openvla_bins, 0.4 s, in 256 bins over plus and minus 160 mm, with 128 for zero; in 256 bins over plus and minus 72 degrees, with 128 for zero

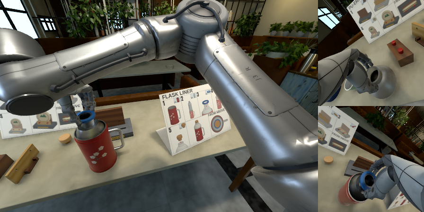R -260 30 411, 0 84 55, 2 -55 84, 58, tips 13 14 134, 26 88 135, 7 89 135, -11 47 60. L -781 271 384, 0 84 54, 40 50 -77, 59, tips 13 -14 134, 26 -90 135, 7 -88 135, -11 -43 71. Base. Camera 520, 0 -84 -55

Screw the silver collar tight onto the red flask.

127 143 137 128 128 128 107 128 128 128 128 128 128 128 128 128 128 128 128 128 130 129 128 128 128 152 128 128 128 128 128 128 128 128 128 128 128 128 128 128 128
